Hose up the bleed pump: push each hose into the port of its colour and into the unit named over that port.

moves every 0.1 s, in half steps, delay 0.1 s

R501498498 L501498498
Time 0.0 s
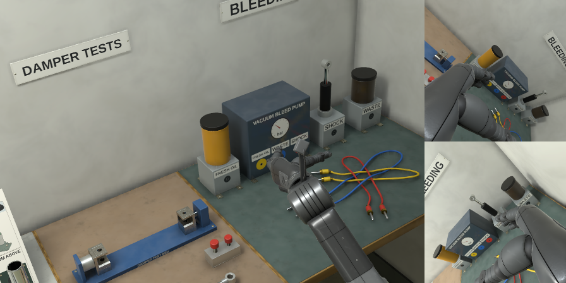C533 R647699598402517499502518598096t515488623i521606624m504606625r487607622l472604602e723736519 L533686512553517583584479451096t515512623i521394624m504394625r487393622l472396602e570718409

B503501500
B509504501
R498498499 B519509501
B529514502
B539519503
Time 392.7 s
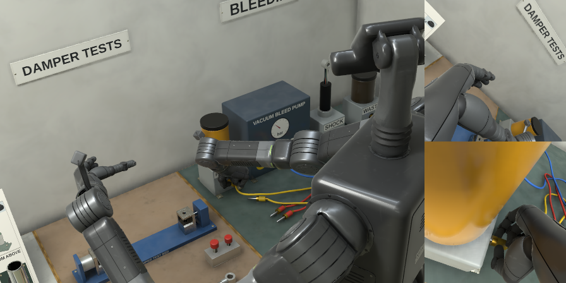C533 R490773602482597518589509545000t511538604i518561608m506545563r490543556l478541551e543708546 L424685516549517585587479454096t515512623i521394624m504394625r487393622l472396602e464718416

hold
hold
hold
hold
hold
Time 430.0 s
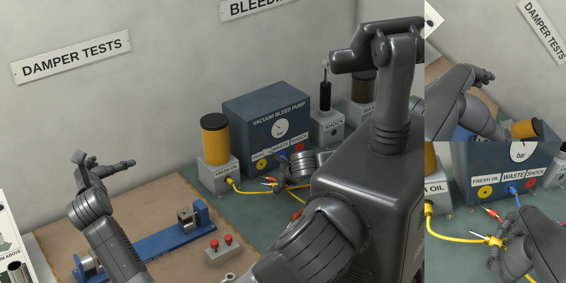C533 R525768590460591514532500595002t517535605i518559608m507545563r490542556l478542551e614719556 L423686517549517585587479454096t515512623i521394624m504394625r487393622l472396602e464718416

R514500532498548496500
R512502532498550498500
R508504533498550498500
R502508534498548498500e434516494
R495510538498548496500e426510497
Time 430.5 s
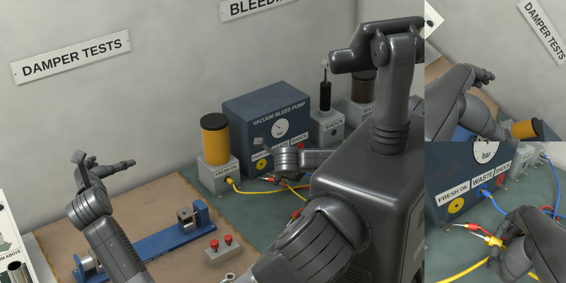C533 R528769598469592525564501577002t517535605i518559608m507545563r490542556l478542551e604724553 L423686517549517585587479454096t515512623i521394624m504394625r487393622l472396602e464718416

R487512539498544498500
R484514536498536498500
R485512526500522498500
R492506515
hold
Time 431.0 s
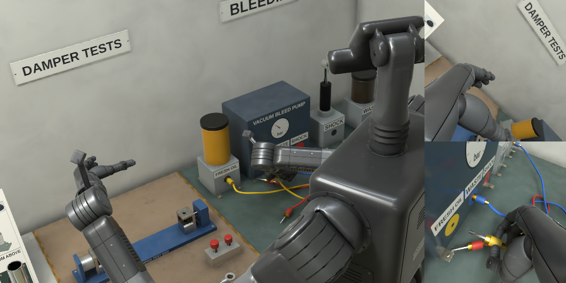C533 R525773607481593532586500551002t517535605i518559608m507545563r490542556l478542551e587725552 L423686517549517585587479454096t515512623i521394624m504394625r487393622l472396602e464718416

hold
hold
hold
hold
hold
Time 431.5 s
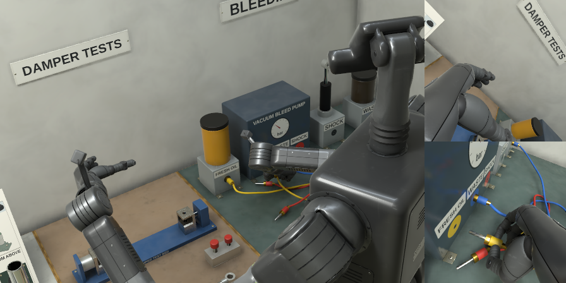C533 R525773608481593533586499551002t517535605i518559608m507545563r490542556l478542551e587725553 L423686517549517585587479454096t515512623i521394624m504394625r487393622l472396602e464718416

hold
hold
hold
hold
hold
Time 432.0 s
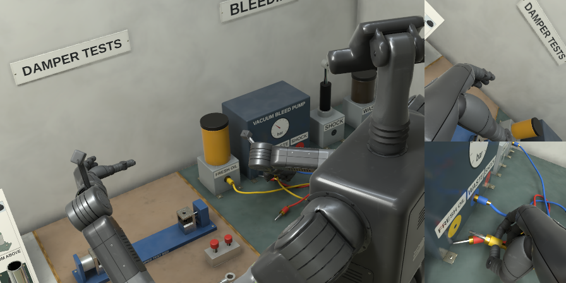C533 R525773608481593533586499552002t517535605i518559608m507545563r490542556l478542551e587725553 L423686517549517585587479454096t515512623i521394624m504394625r487393622l472396602e464718416

hold
hold
hold
hold
hold
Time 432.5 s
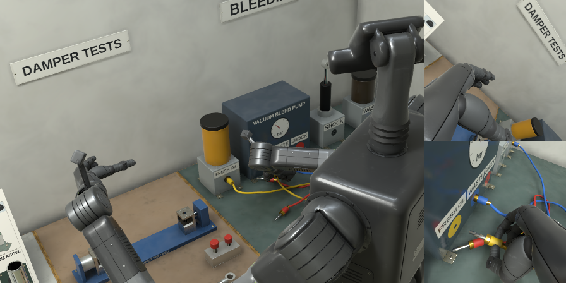C533 R525773608481593533586499552002t517535605i518559608m507545563r490542556l478542551e587725553 L423686517549517585587479454096t515512623i521394624m504394625r487393622l472396602e464718416

hold
hold
hold
hold
hold
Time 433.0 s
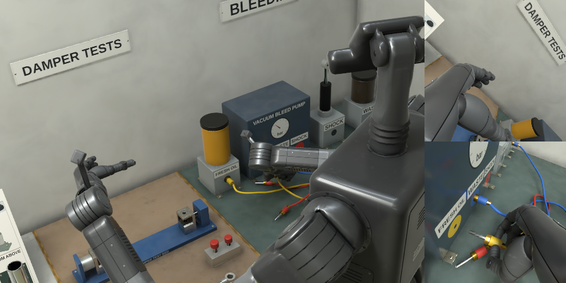C533 R525773608481593533586499552002t517535605i518559608m507545563r490542556l478542551e587725553 L423686517549517585587479454096t515512623i521394624m504394625r487393622l472396602e464718416

hold
hold
hold
hold
hold
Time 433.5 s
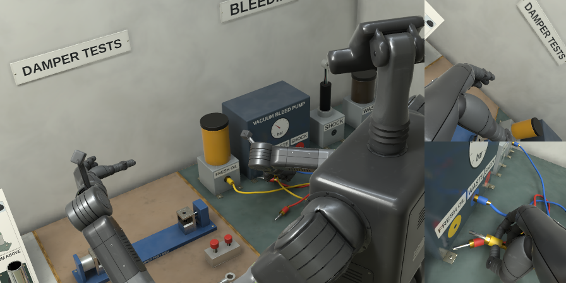C533 R525773608481593533586499552002t517535605i518559608m507545563r490542556l478542551e587725553 L423686517549517585587479454096t515512623i521394624m504394625r487393622l472396602e464718416

hold
hold
hold
hold
hold
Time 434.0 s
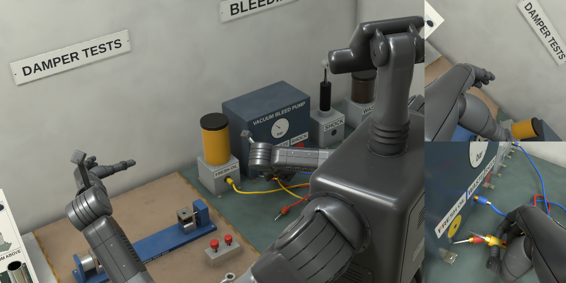C533 R525773608481593533586499552002t517535605i518559608m507545563r490542556l478542551e587725553 L423686517549517585587479454096t515512623i521394624m504394625r487393622l472396602e464718416

hold
hold
hold
hold
hold
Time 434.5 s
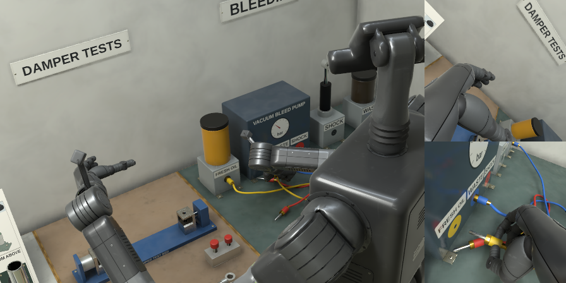C533 R525773608481593533586499552002t517535605i518559608m507545563r490542556l478542551e587725553 L423686517549517585587479454096t515512623i521394624m504394625r487393622l472396602e464718416

hold
hold
hold
hold
hold
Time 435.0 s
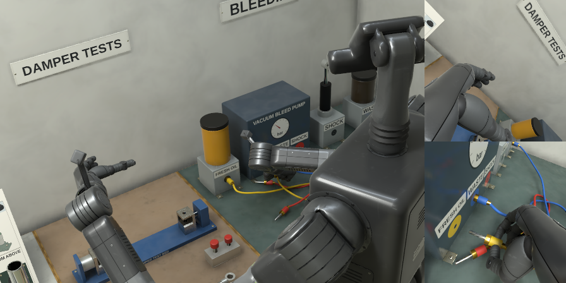C533 R525773608481593533586499552002t517535605i518559608m507545563r490542556l478542551e587725553 L423686517549517585587479454096t515512623i521394624m504394625r487393622l472396602e464718416

hold
hold
hold
hold
hold
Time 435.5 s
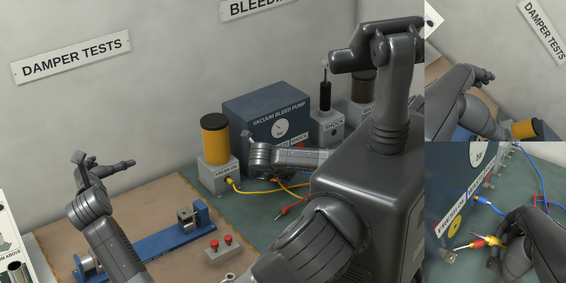C533 R525773608481593533586499552002t517535605i518559608m507545563r490542556l478542551e587725553 L423686517549517585587479454096t515512623i521394624m504394625r487393622l472396602e464718416

hold
hold
hold
hold
hold
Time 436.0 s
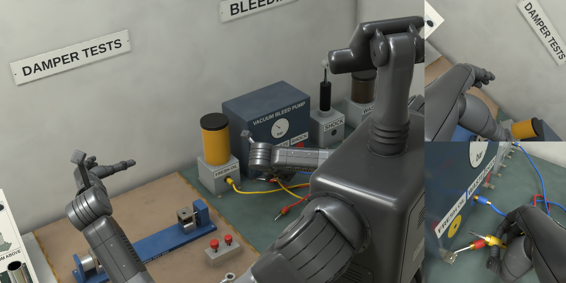C533 R525773608481593533586499552002t517535605i518559608m507545563r490542556l478542551e587725553 L423686517549517585587479454096t515512623i521394624m504394625r487393622l472396602e464718416

hold
hold
hold
hold
hold
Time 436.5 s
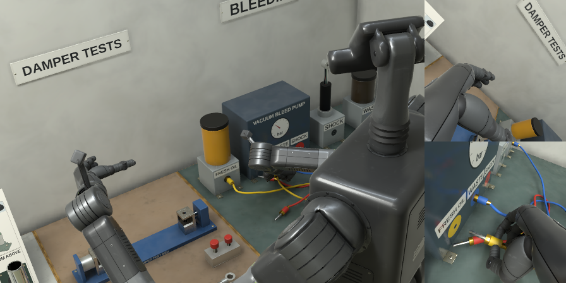C533 R525773608481593533586499552002t517535605i518559608m507545563r490542556l478542551e587725553 L423686517549517585587479454096t515512623i521394624m504394625r487393622l472396602e464718416

hold
hold
hold
hold
hold
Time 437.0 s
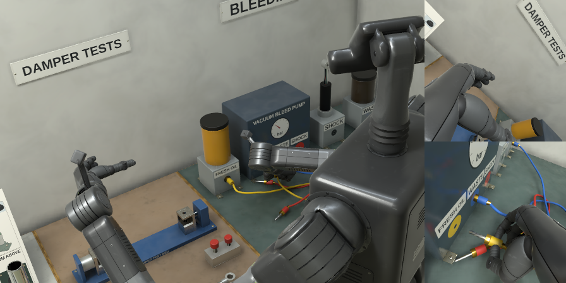C533 R525773608481593533586499552002t517535605i518559608m507545563r490542556l478542551e587725553 L423686517549517585587479454096t515512623i521394624m504394625r487393622l472396602e464718416

hold
hold
hold
hold
hold
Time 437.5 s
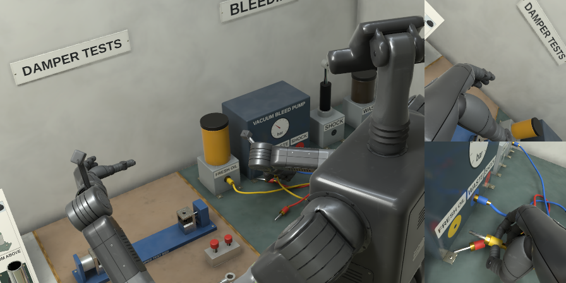C533 R525773608481593533586499552002t517535605i518559608m507545563r490542556l478542551e587725553 L423686517549517585587479454096t515512623i521394624m504394625r487393622l472396602e464718416

hold
hold
hold
hold
hold
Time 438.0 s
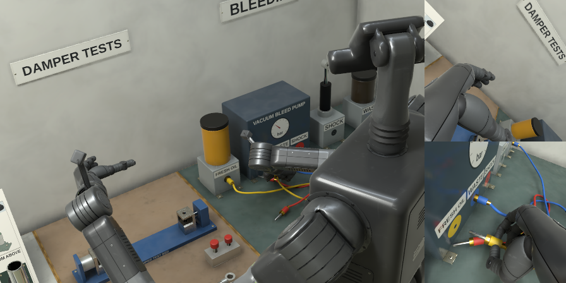C533 R525773608481593533586499552002t517535605i518559608m507545563r490542556l478542551e587725553 L423686517549517585587479454096t515512623i521394624m504394625r487393622l472396602e464718416

hold
hold
hold
hold
hold
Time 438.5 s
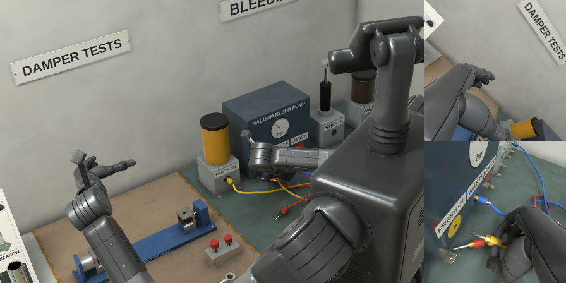C533 R525773608481593533586499552002t517535605i518559608m507545563r490542556l478542551e587725553 L423686517549517585587479454096t515512623i521394624m504394625r487393622l472396602e464718416

hold
hold
hold
hold
hold
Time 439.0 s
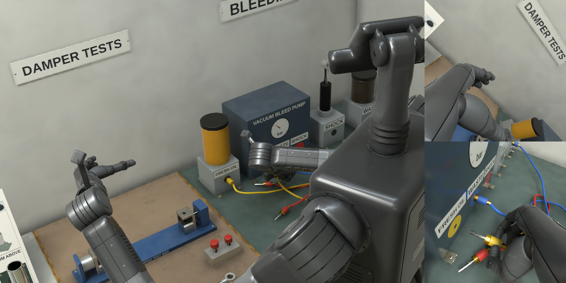C533 R525773608481593533586499552002t517535605i518559608m507545563r490542556l478542551e587725553 L423686517549517585587479454096t515512623i521394624m504394625r487393622l472396602e464718416

hold
hold
hold
hold
hold
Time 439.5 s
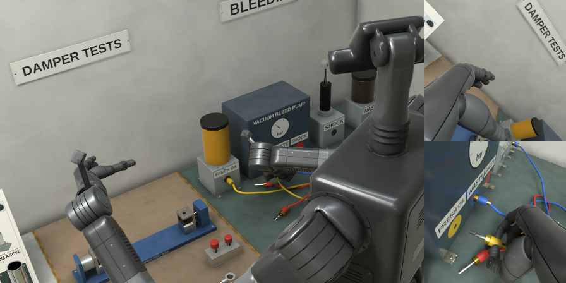C533 R525773608481593533586499552002t517535605i518559608m507545563r490542556l478542551e587725553 L423686517549517585587479454096t515512623i521394624m504394625r487393622l472396602e464718416

hold
hold
hold
hold
hold
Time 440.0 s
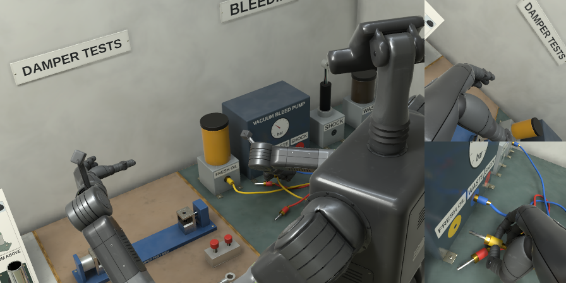C533 R525773608481593533586499552002t517535605i518559608m507545563r490542556l478542551e587725553 L423686517549517585587479454096t515512623i521394624m504394625r487393622l472396602e464718416

hold
hold
hold
hold
hold
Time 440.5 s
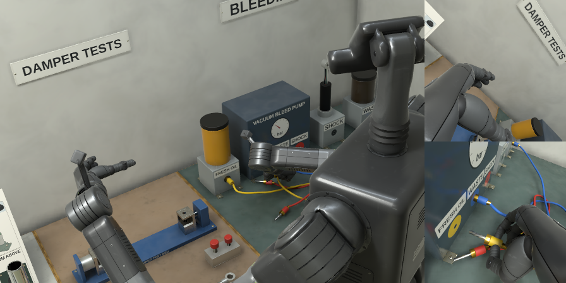C533 R525773608481593533586499552002t517535605i518559608m507545563r490542556l478542551e587725553 L423686517549517585587479454096t515512623i521394624m504394625r487393622l472396602e464718416

hold
hold
hold
hold
hold
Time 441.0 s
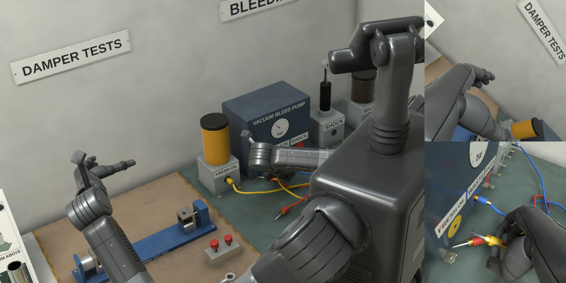C533 R525773608481593533586499552002t517535605i518559608m507545563r490542556l478542551e587725553 L423686517549517585587479454096t515512623i521394624m504394625r487393622l472396602e464718416

hold
hold
hold
hold
hold
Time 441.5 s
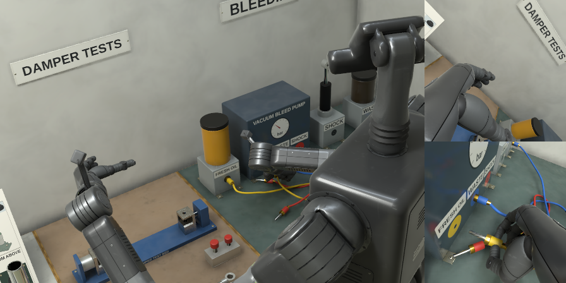C533 R525773608481593533586499552002t517535605i518559608m507545563r490542556l478542551e587725553 L423686517549517585587479454096t515512623i521394624m504394625r487393622l472396602e464718416

hold
hold
hold
hold
hold
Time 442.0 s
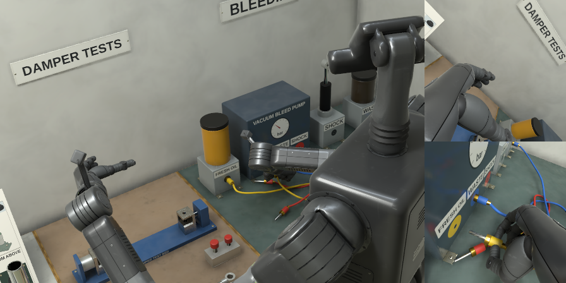C533 R525773608481593533586499552002t517535605i518559608m507545563r490542556l478542551e587725553 L423686517549517585587479454096t515512623i521394624m504394625r487393622l472396602e464718416

hold
hold
hold
hold
hold
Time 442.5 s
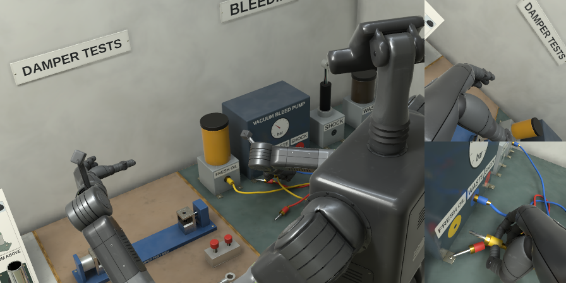C533 R525773608481593533586499552002t517535605i518559608m507545563r490542556l478542551e587725553 L423686517549517585587479454096t515512623i521394624m504394625r487393622l472396602e464718416

hold
hold
hold
hold
hold
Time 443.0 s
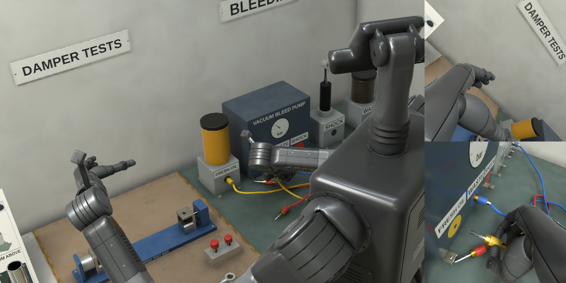C533 R525773608481593533586499552002t517535605i518559608m507545563r490542556l478542551e587725553 L423686517549517585587479454096t515512623i521394624m504394625r487393622l472396602e464718416

hold
hold
hold
hold
hold
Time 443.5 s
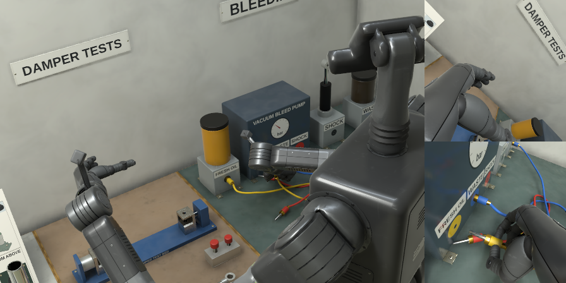C533 R525773608481593533586499552002t517535605i518559608m507545563r490542556l478542551e587725553 L423686517549517585587479454096t515512623i521394624m504394625r487393622l472396602e464718416

hold
hold
hold
hold
hold
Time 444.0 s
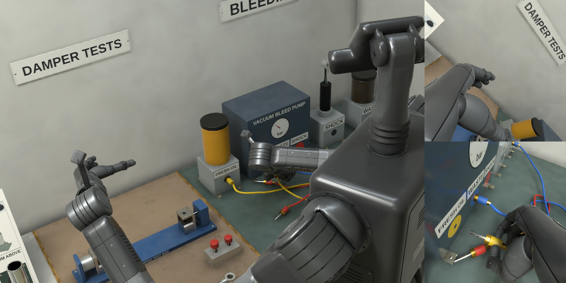C533 R525773608481593533586499552002t517535605i518559608m507545563r490542556l478542551e587725553 L423686517549517585587479454096t515512623i521394624m504394625r487393622l472396602e464718416

hold
R500498500
R498498502
R495498505
R495496507500498502500
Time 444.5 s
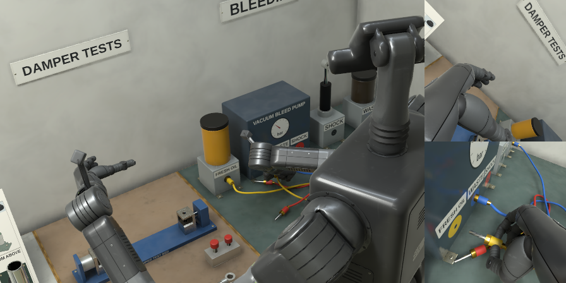C533 R525773608481593533586499552002t517535605i518559608m507545563r490542556l478542551e586725553 L423686517549517585587479454096t515512623i521394624m504394625r487393622l472396602e464718416

R495496509
R495496509502498502500
R495498509
R495498507
R495496509
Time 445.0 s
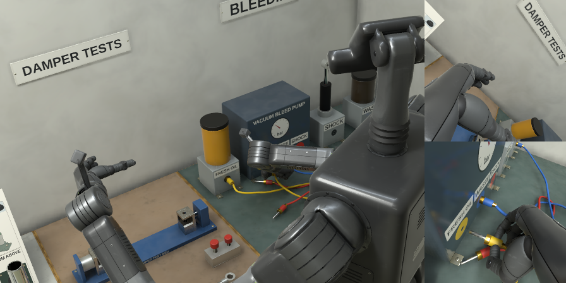C533 R523773610479592533585500553002t517535605i518559608m507545563r490542556l478542551e585724553 L423686517549517585587479454096t515512623i521394624m504394625r487393622l472396602e464718416

R495496509
R495496511
R495498509
R495498509
R495498509
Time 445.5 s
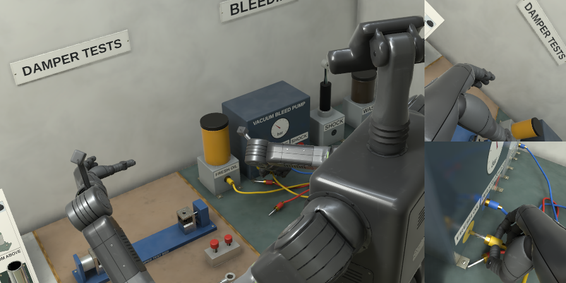C533 R522773613479592533585500553002t517535605i518559608m507545563r490542556l478542551e582724554 L423686517549517585587479454096t515512623i521394624m504394625r487393622l472396602e464718416

R495496507
R498496504
hold
hold
hold
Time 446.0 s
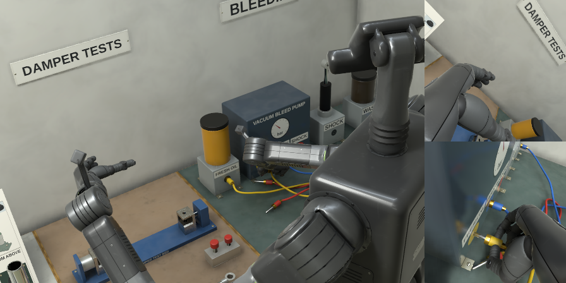C533 R521773615479592533585500553002t517535605i518559608m507545563r490542556l478542551e581723554 L423686517549517585587479454096t515512623i521394624m504394625r487393622l472396602e464718416

hold
hold
hold
R500498500t506526481i507473479r500501500
R498496504500502500500t506528480i507472478
R495496507500504500500t506528479
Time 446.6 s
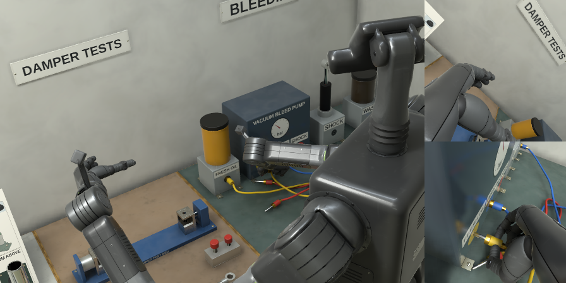C533 R521773615479592533585500553001t517536605i518559608m507545563r490543556l478542551e581723554 L423686517549517585587479454096t515512623i521394624m504394625r487393622l472396602e464718416

R495496509500506500500
R493496511502506502500
R492494515502506502500
R490494517
R492496515500502500500
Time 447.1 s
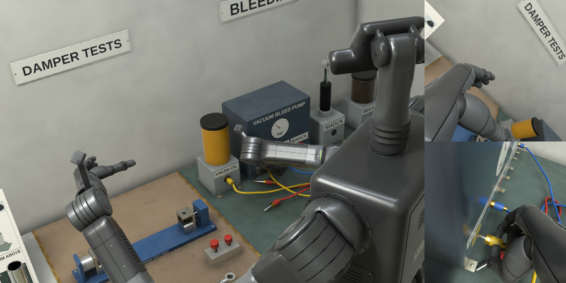C533 R520773616481592534587500549001t516536605i518560608m507545563r490543556l478542551e577722554 L423686517549517585587479454096t515512623i521394624m504394625r487393622l472396602e464718416

R492494513
R492494517
R490494519
R487496523
R485496524
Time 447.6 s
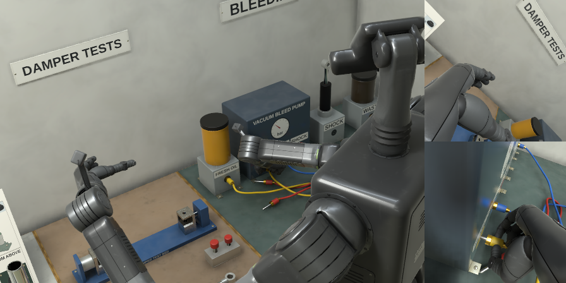C533 R519773617481592534588500548001t514537605i518560608m507545563r490543556l478542551e575721554 L423685516549517585587479454096t515512623i521394624m504394625r487393622l472396602e464718416

R483494526
R483494528t507526480i507471477
R485496522502500502500
R490494519
R490494519
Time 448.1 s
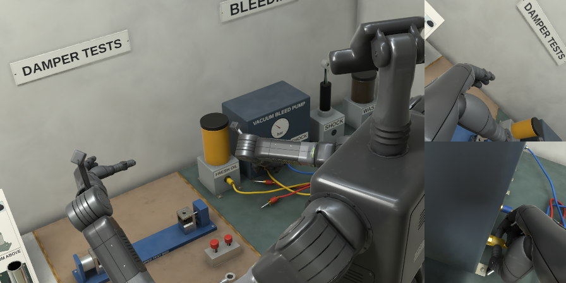C533 R518773620481592534588500548001t514537605i518561608m507545563r490543556l478542551e573720554 L423686517549517585587479454096t515512623i521394624m504394625r487393622l472396602e464718416

hold
hold
R492494517
R495494511
R497494506
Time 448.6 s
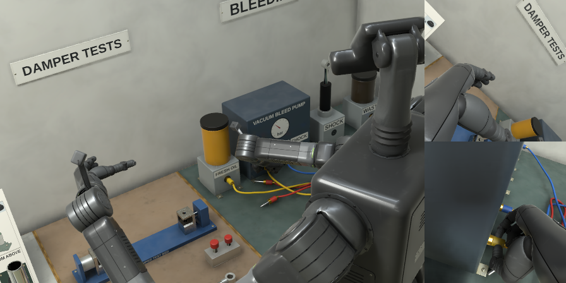C533 R518773620481592535588500547000t513537605i518561608m507545563r490543556l478542551e573720554 L423685516549517585587479454096t515512623i521394624m504394625r487393622l472396602e464718416

R502494500
R503494494500498500500
hold
R502494496
hold
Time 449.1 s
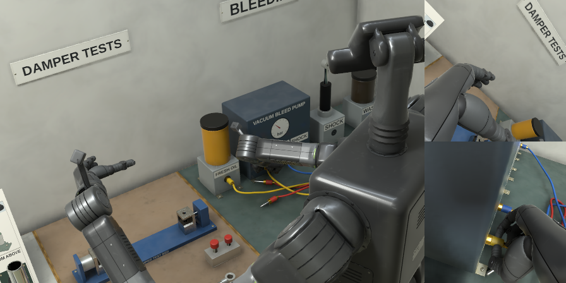C533 R518773620481592535588500548001t514537605i518561608m507545563r490543556l478542551e574721554 L423686518549517585587479455096t515512623i521394624m504394625r487393622l472396602e464718416

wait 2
Rt503515491i503483490
R502494496t499500500i500499500
R503494494t500499500i500501500
R503494494t500499500i499501500
R503490494t500499499i499501499
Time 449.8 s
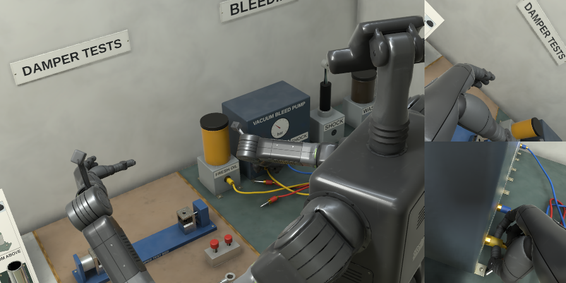C533 R518772619480592535588500548004t515535606i518562609m507545563r490543556l478542551e575721554 L423686517549517585587479454096t515512623i521394624m504394625r487393622l472396602e464719416

R505482493500498500500t500498500i499502499
R510468485500492500500t501493501i499505499m500499504r500499502l501498502
R517458476500482500500t502494501i500503499m500499506r500497504l501497503
R524458469500466500500m500500506r500498506l500498505
R527468463498452498500m500500506r500499503
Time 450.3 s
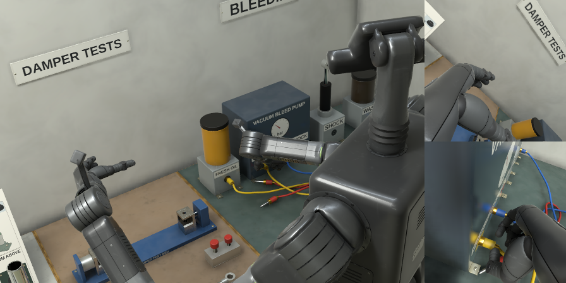C533 R520766616478592533584500555011t516529606i517566608m507544568r490541559l479539553e584722555 L423686517549517585587479454096t515512623i521394624m504394625r487393622l472396602e464718416

R523478462498444498500t501499500m500500505r500500502e599490516
R519484462498440498500m500499504r500500502l501500502
R512490463498440498500
R509492463498440498500r500500502l501500502
R506494464498440498500r500500502l500500502
